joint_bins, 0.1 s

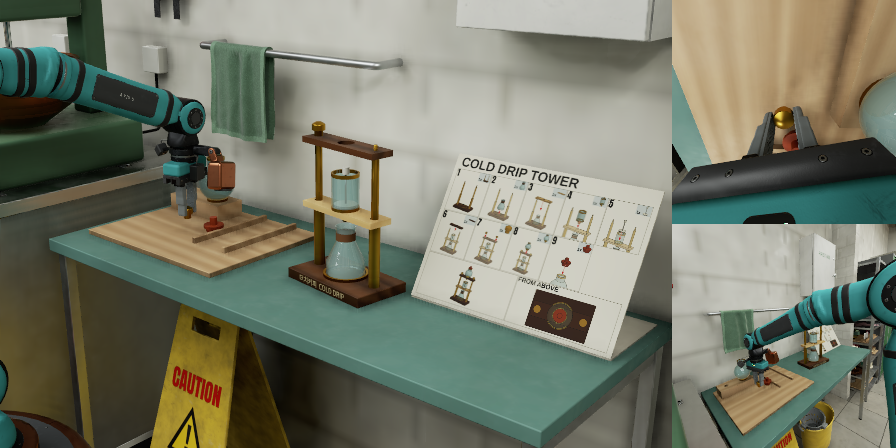R joints -15 3 109 0 68 79, 646 162 842, 0 0 -100, 89 45 0, 26. Camera -262 -1679 1466, 56 77 -31, 81 -59 0

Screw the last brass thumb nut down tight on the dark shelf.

128 128 127 128 129 128 3
